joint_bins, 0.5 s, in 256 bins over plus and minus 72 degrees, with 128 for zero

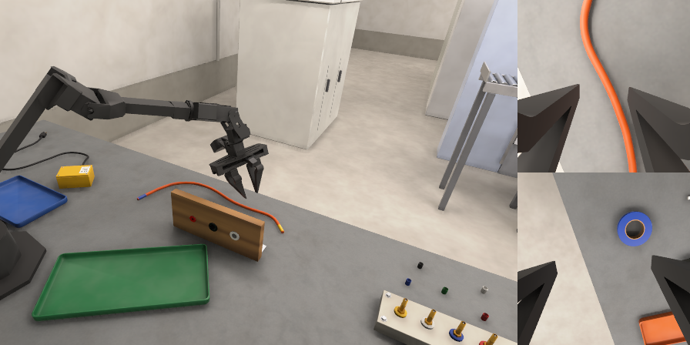R joints -27 2 93 -1 87 -23, 379 -640 197, -4 -1 -100, 8 100 -1, 66. L joints 23 41 61 19 68 88, 559 190 58, 4 -34 -94, -94 31 -15, 34. Camera -21 -209 532, 72 47 -51, 57 -82 7

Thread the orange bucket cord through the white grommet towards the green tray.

128 128 128 128 128 128 255 146 148 89 110 143 145 130
